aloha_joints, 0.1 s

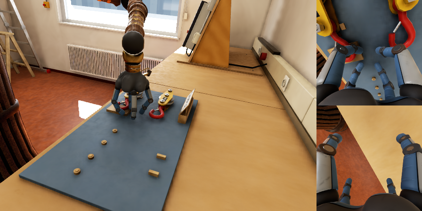R joints 1 98 86 119 82 90 139, 353 -670 1252, 1 -1 -100, 17 -99 1, 195, tips 0 -110 179, 109 0 179, 0 109 179, -109 0 179. L joints 35 86 -112 112 -102 71 100, 586 94 1002, 0 0 -100, 94 35 0, 59, tips 0 40 179, 39 0 179, 0 -39 179, -39 0 179. Torso joints 494. Base. Camera 771 -603 1416, -9 88 -47, 99 15 8
[0.619, 1.505, -1.949, 1.949, -1.787, 1.248, 1.739, 0.30, 0.000, 0.040, 0.179, 0.039, 0.000, 0.179, 0.000, -0.039, 0.179, -0.039, 0.000, 0.179, 0.025, 1.705, 1.505, 2.086, 1.436, 1.563, 2.425, 1.00, 0.000, -0.110, 0.179, 0.109, 0.000, 0.179, 0.000, 0.109, 0.179, -0.109, 0.000, 0.179, 0.494, 0.000, 0.000, 0.000]

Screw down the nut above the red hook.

[0.624, 1.506, -1.951, 1.962, -1.791, 1.248, 1.747, 0.31, 0.000, 0.040, 0.179, 0.039, 0.000, 0.179, 0.000, -0.040, 0.179, -0.039, 0.000, 0.180, 0.025, 1.705, 1.505, 2.085, 1.436, 1.563, 2.426, 1.00, 0.000, -0.110, 0.179, 0.109, 0.000, 0.179, 0.000, 0.109, 0.179, -0.109, 0.000, 0.179, 0.494, 0.000, 0.000, 0.000]
